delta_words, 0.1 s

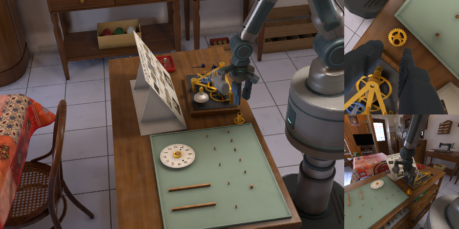R 214 1129 1539, 0 100 1, -83 1 -56, 30. Base. Camera 1242, -3 61 79, 100 5 0

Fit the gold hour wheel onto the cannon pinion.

R right 1 down 18 near 2 tipaway 0 B500500500
